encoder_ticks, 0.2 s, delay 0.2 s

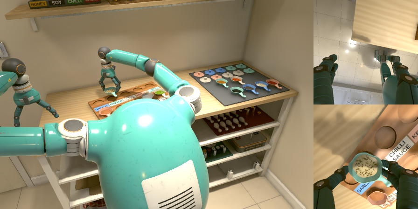R joints 118 29 -65 51 -92 100 0, 626 -27 943, 0 1 -100, -67 -74 -1, 71, tips 0 -47 145, 12 41 147, -12 41 147. L joints 120 115 -62 127 -58 105 -45, 323 359 1056, 1 0 -100, 0 -100 0, 126, tips 0 75 145, 12 -74 147, -12 -74 147. Torso joints 392. Base. Camera -532 197 1578, 76 -35 -56, -44 -90 -4
3387,2380,1304,2630,997,3185,2045,71,0,-47,145,12,41,147,-12,41,147,3411,3358,1338,3494,1392,3247,1540,126,0,75,145,12,-74,147,-12,-74,147,392,0,0,2048

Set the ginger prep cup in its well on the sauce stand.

3387,2377,1303,2627,995,3180,2044,56,0,-40,145,12,35,147,-12,35,147,3411,3358,1338,3493,1393,3247,1540,126,0,75,145,12,-74,147,-12,-74,147,392,0,0,2048
